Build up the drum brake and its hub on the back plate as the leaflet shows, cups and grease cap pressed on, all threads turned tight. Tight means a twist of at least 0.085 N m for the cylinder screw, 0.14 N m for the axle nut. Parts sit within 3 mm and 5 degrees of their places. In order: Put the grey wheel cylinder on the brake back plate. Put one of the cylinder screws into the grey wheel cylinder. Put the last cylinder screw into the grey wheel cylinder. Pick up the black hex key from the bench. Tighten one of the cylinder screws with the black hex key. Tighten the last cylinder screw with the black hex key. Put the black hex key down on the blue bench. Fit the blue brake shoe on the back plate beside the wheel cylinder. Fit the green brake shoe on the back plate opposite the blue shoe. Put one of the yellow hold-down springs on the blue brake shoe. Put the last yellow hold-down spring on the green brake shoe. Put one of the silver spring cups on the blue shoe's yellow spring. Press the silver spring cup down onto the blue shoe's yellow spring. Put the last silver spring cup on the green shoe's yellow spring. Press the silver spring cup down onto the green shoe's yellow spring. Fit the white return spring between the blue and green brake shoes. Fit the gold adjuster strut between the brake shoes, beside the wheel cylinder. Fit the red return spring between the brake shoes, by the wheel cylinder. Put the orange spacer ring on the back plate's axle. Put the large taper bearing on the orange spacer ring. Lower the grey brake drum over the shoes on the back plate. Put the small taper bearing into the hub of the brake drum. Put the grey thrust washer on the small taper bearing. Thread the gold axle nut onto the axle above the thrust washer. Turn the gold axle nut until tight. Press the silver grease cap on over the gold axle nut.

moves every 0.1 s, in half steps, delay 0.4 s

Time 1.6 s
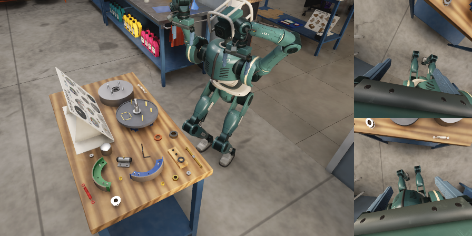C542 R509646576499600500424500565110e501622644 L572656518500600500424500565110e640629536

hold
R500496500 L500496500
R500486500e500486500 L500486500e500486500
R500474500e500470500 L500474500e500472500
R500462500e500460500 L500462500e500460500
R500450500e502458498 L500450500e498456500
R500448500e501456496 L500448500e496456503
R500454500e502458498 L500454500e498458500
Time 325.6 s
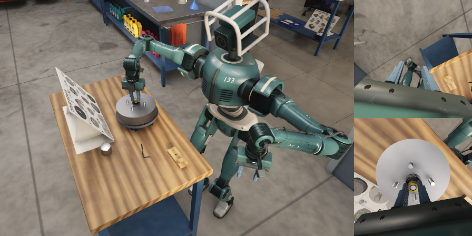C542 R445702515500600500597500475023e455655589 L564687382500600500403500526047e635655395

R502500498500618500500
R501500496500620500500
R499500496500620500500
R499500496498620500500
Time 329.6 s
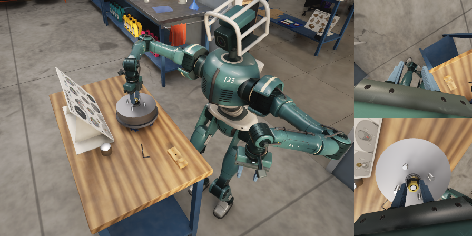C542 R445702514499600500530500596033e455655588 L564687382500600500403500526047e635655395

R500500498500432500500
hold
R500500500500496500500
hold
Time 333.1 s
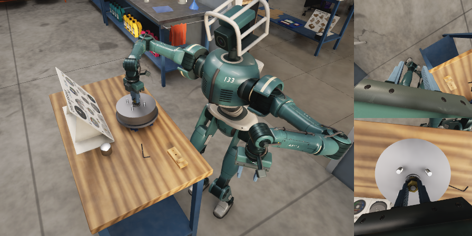C542 R445703514500600500566500425023e456654589 L564687382500600500403500526047e635655395

R502500498500618500500
R502500498500618500500
R502500498500616500500e502490498
R502500498500616500500
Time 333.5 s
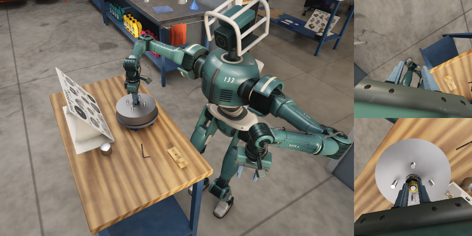C542 R445703514499600499486499401023e455654589 L564687382500600500403500526047e635655395

R502500498500592500500
R502500498500544500500
hold
hold
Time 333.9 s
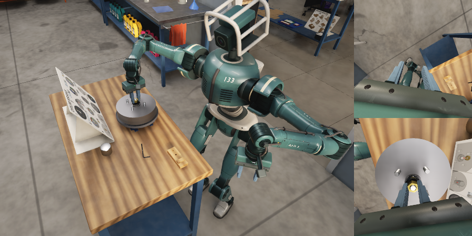C542 R445703514499600500415499448023e455654588 L564687382500600500403500526047e635655395

R502500498500500500510
hold
hold
hold
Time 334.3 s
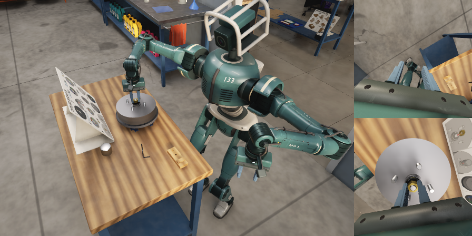C542 R445703514499600500403499476023e455654588 L564687382500600500403500526047e635656395

R500500502500490500500
R500500502500450500500
R500500500500408500500
R500500500500386500500
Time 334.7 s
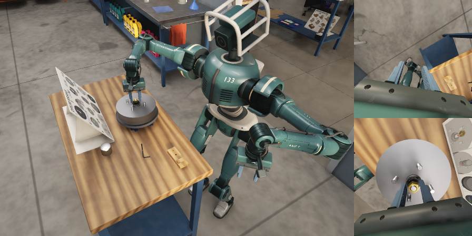C542 R446703514499600500403499476033e455654588 L565687382500600500403500526047e635656395

R502500500500384500500
R502500502500384500500
R500500502500384500500
R500500502500382500500
